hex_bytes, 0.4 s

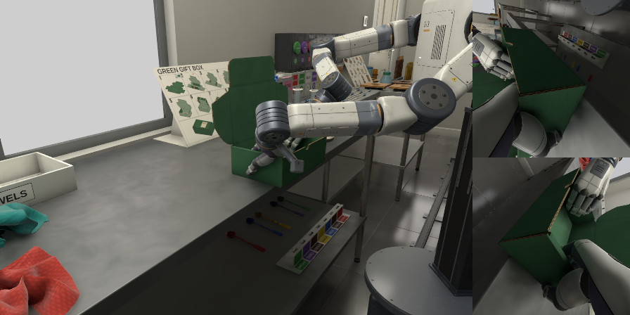R 183 322 1014, -32 89 32, -66 3 -75, 23, tips 15 37 122, 21 76 125, 4 74 125, -13 71 122, -28 72 109. L 44 327 829, -55 74 39, -67 -10 -74, 3, tips 14 -28 123, 21 -47 125, 3 -46 124, -12 -52 120, -27 -49 109. Base. Camera 348, -1 33 94, 100 2 0

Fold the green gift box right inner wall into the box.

800800800800800800FFF80D84E7E37F87D17F580D7DD7FB7FE7F17FD7FF7E9800800800800800800800FFF800800800800800800800800800800800800800800800800800800
